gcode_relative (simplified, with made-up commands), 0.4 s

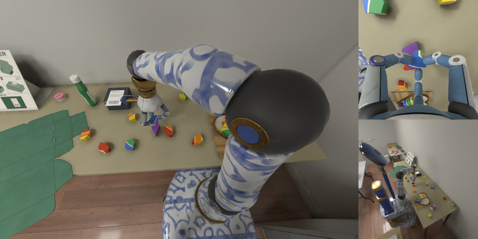R 355 233 79, 1 1 -100, 86 -52 0, 25, tips 0 -21 133, 17 9 133, -17 11 133. Base. Camera 13 146 535, 59 -4 -81, -6 -100 0

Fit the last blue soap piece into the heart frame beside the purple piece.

G91 G1 X-16.2 Y-114.5 Z0.8 A0.2 B0.0 C-16.2 S10.0
